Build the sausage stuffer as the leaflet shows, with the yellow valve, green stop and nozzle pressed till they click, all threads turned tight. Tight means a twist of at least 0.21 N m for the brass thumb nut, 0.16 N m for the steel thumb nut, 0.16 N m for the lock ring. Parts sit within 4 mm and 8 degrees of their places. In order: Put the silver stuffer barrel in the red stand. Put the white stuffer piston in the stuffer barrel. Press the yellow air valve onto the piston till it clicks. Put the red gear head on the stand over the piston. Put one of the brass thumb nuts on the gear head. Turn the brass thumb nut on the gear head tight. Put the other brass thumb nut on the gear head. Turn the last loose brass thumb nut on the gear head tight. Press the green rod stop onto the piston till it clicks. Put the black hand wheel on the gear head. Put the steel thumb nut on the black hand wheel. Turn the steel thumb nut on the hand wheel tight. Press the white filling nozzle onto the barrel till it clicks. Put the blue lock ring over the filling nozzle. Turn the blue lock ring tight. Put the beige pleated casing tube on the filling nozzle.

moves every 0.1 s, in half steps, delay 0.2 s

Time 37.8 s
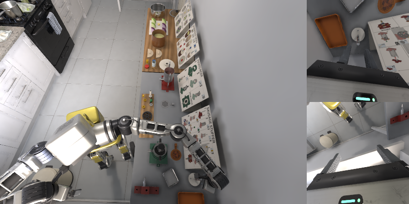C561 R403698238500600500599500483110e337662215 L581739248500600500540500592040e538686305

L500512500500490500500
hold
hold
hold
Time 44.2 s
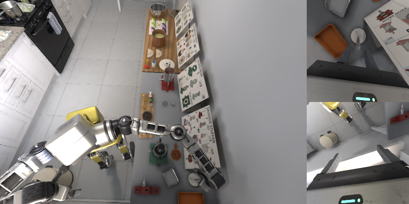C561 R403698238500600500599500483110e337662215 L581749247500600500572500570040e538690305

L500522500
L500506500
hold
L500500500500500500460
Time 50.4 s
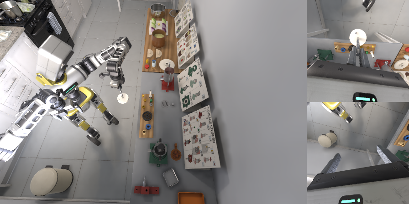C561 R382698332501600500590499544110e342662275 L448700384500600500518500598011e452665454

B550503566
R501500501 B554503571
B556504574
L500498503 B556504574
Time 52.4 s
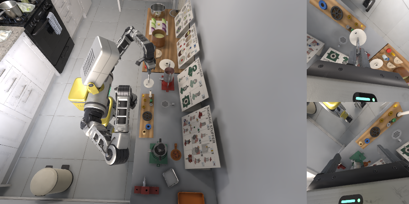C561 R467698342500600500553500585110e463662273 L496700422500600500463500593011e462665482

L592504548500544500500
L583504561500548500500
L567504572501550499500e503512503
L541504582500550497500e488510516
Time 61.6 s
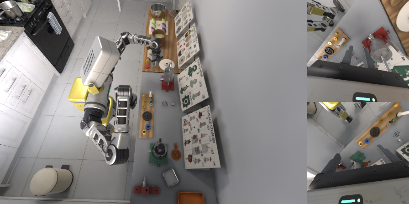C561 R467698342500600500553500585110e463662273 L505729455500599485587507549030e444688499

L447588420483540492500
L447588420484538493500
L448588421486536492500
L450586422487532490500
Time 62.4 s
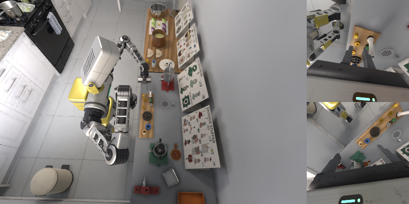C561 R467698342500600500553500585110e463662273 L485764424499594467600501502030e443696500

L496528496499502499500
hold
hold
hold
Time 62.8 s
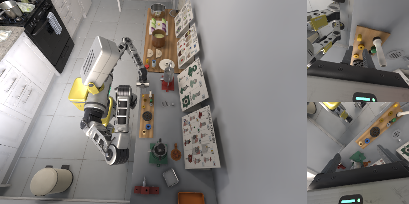C561 R467698342500600500553500585110e463662273 L482772421499594466600500497030e446699498

hold
L500516500
L500534500
L500542500
L501542501
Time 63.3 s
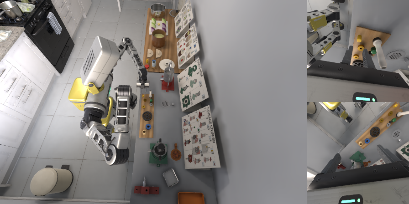C561 R467698342500600500553500585110e463662273 L482774421499594466600500497030e446699498

L500538500
L500532500
L500518500
L500506500
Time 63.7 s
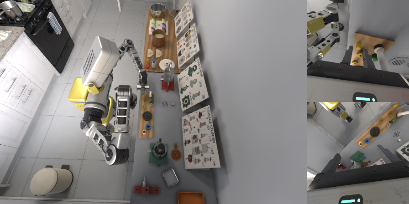C561 R467698342500600500553500585110e463662273 L482783421499594466600500497030e449702497

hold
hold
L500500500500500500470
hold
hold
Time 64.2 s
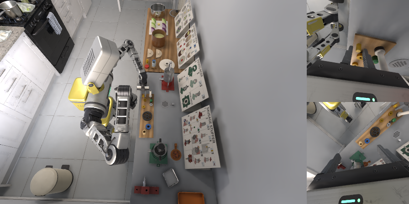C561 R467698342500600500553500585110e463662273 L482785421499594466600500497030e449703496

hold
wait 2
L500476500
L503448503501498501500
L513428512503486503500
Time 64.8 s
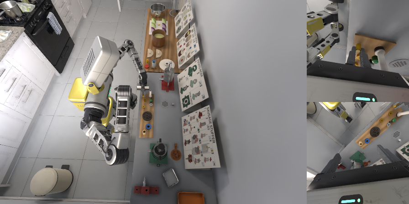C561 R467698342500600500553500585110e463662273 L482784421499594466600500497014e449703497

L528416523506474503500
L541408536507460504500
L551404545507448504500
Re499500499 L552408547509440503500e486470506
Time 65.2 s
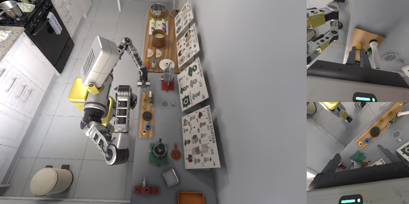C561 R467698342500600500553500585110e463662273 L486767424503595469599501511014e444697499

L551414545507438501500
L551420545506438500500
L554426548506438500500
L557432551503438497500
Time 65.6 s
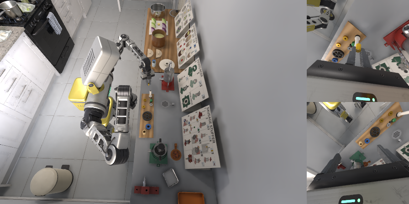C561 R467698342500600500553500585110e463662273 L496750433512596476587501549014e442693500

L561438555501438496500
L568450562500440494500
L577462567498440493500
L583480572497444492500
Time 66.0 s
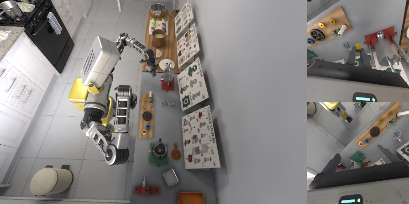C561 R467698342500600500553500585110e463662273 L510733446524596488551499586014e444689499

L583494572497450492500e520490491
L573510560497462492500
L559522542498474493500
L540534521500486494500
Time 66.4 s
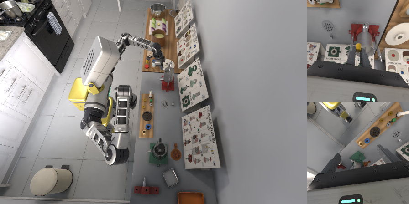C561 R467698342500600500553500585110e463662273 L526729460531595496516499599014e447688498

L526538508500494497500
L513526501
hold
hold
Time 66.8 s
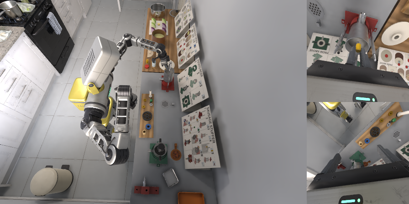C561 R467698342500600500553500585110e463662273 L536735466534594499503500600014e451689496

hold
hold
L500514500
L499528499
L499530499
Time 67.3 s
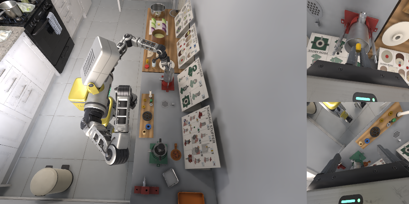C561 R467698342500600500553500585110e463662273 L536737465534594499503500600014e451690496

L500524500
L500522500
L500522500
L500522500
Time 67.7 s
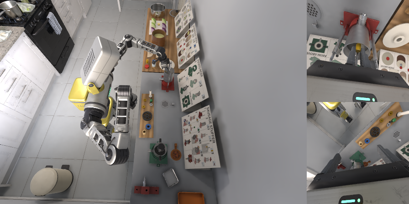C561 R467698342500600500553500585110e463662273 L536743465534594499503500600014e451691496

L500520500
L500512500
hold
hold
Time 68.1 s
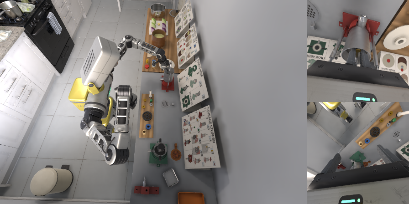C561 R467698342500600500553500585110e463662273 L536747465535594499503500600014e451692496

L500506500
L500510500
L500516500
L499522501
L499526501
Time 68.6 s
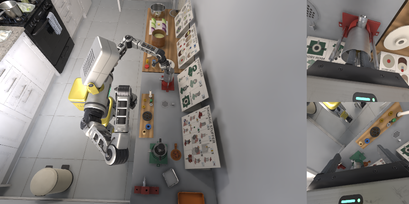C561 R467698342500600500553500585110e463662273 L536748465535594499503500600014e451693496

L499530501
hold
L499530501
hold
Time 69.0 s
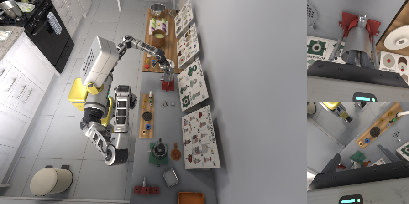C561 R466698342500600500553499585110e463662273 L536748465536593499503500600014e451693496

hold
L499522501
L499514501
L499506501
L499500501500498503510
L499498501500498503507
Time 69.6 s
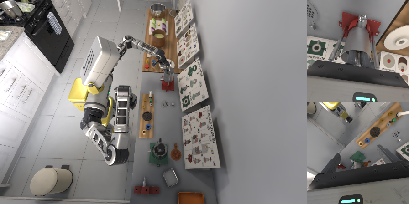C561 R467698342500600500553500585110e463662273 L536748465536593499503500600015e451693496

hold
hold
hold
hold
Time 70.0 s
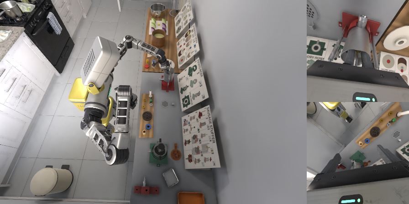C561 R467698342500600500553500585110e463662273 L536748465534594499502500600022e451693496

L499476499
L497452497
L494438492e497478500
L490442482
L482456461
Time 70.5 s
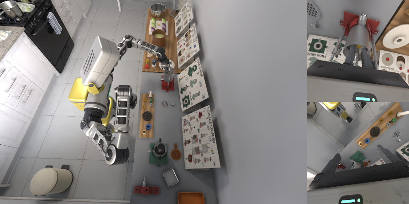C561 R467698342500600500553500585110e463662273 L535739465534594499502500600022e451690496

L471474440
L459490418
L450500404500500500540
L446510397500500500540e525492485
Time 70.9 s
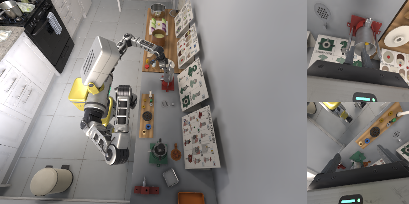C561 R467698342500600500553500585110e463662273 L530733455534594500502500600022e452688496

L447514398500502500540e532490481
L453516407499502501511e536490476
L459516421499500501500
L467514439
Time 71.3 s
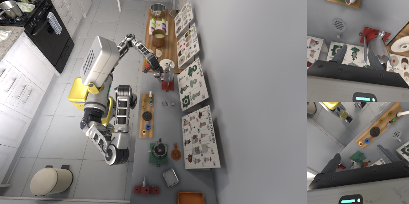C561 R467698342500600500553500585110e463662273 L519735433535594500503499600066e457687493

L476510455
L488506478
L497502492
hold
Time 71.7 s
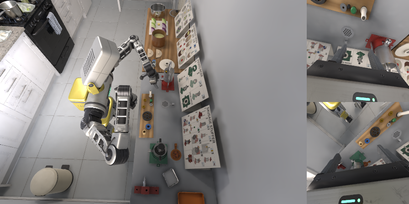C561 R467698342500600500553500585110e463662273 L513737421535594500502500600066e464686487

L500500500
B499500499
B495500493
B486500481
B476501467
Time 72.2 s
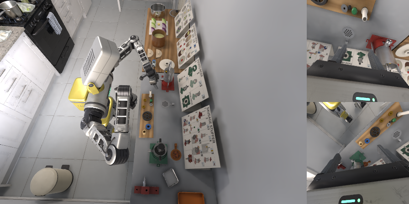C561 R467698342500600500553500585110e461662272 L512738420534594499503500600066e465686486

B467501455
L499498499 B459502445
R499500499 B453503436
L499498499 B448503430
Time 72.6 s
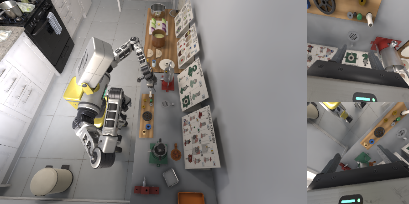C561 R455698337500600500560500580110e444662268 L507738411534594496512500599066e465686482

B446503426
R497500500 B445504426
B447504427
B450504432
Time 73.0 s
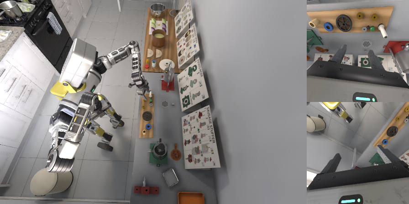C561 R424698330500600500576500565110e399662265 L490737391533594489532500595066e464686469

B456503439
R503500500 B462502448
B470501458
L501502501 B479501471
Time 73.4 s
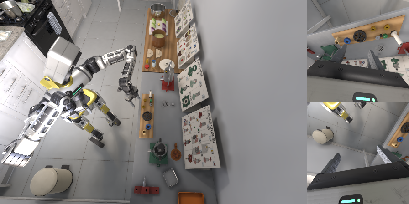C561 R392698330501600500588499548110e355662272 L470737376530594483551500586066e461686458

R503500500 B489500485
R506500500 L504502501 B500500493
B512500489
B524499477
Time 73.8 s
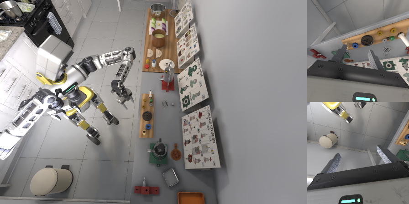C561 R378698333501600500592499540110e335662277 L460737371528594480559500581066e459686452

L501502496 B535498464
R501502496 B545498454
R500502497 B553498446
B559497440
